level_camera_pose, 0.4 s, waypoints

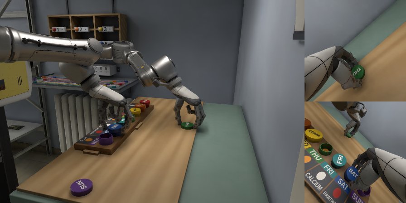R -123 288 696, 0 100 0, 100 0 -3, 45, tips 13 18 134, 26 79 136, 7 78 135, -11 47 60. L 137 323 806, 0 100 -1, -91 0 41, 45, tips 13 -19 134, 26 -80 136, 7 -79 135, -11 -44 71. Base. Camera 1208, 0 28 96, 100 0 0
R469572424500600500600500497045t500500500i500500500m500500500r500500500 L534581452500600499409500541045t500500500i500500500m500500500r500500500 B500500500

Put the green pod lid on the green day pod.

R466568424500600500600500497057t499495500i500508500m500509500r500498505 L534581451500600499409500541028t501487498i500506499m500505499r500500497
